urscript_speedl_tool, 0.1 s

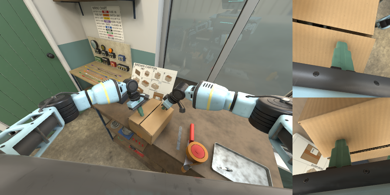R 120 511 445, -28 92 26, -67 0 -74, 0. L -29 509 387, 29 93 -24, -66 1 -75, 0. Base. Head 6 43. Camera 661, 0 68 73, 100 0 0

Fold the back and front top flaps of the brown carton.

speedl(in_tool([0.000, 0.000, 0.000, 0.00, 0.00, 0.00]), a=5) # right
rq_move(255) # right
speedl(in_tool([-0.011, -0.022, -0.104, 0.02, 0.01, -0.10]), a=5) # left
rq_move(255) # left
set_base([0.000, 0.000, 0.00])
set_head([0.00, 0.00])
